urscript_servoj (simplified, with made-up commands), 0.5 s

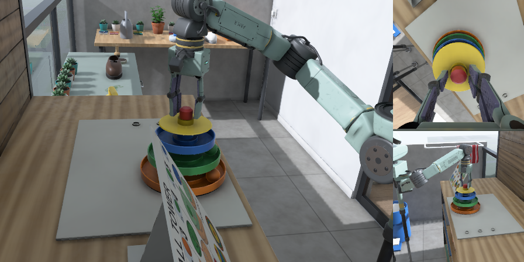R joints 52 112 -68 88 -67 112 -32, 710 -34 191, 0 0 -100, 97 -24 0, 45. Torso joints 587. Base. Camera 580 841 543, 11 -90 -42, -99 -14 6
servoj([0.9159, 1.9508, -1.1782, 1.5388, -1.1749, 1.9501, -0.5550])
rq_move(159)
set_torso([0.587])
set_base([0.000, 0.000, 0.0000])

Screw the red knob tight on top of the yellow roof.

servoj([0.9116, 1.9412, -1.1672, 1.5388, -1.1854, 1.9586, -1.6267])
